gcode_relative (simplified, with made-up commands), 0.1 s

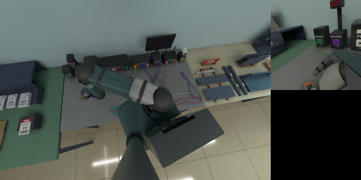R 447 462 32, 0 79 -62, 100 0 0, 16, tips 15 25 125, 15 68 126, 7 44 74. Base. Head -24 69. Camera -9 150 903, 33 -15 -93, -41 -91 0

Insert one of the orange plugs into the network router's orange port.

G91 G1 X-0.5 Y0.6 Z-4.0 A0.0 B0.0 C0.3 S15.3
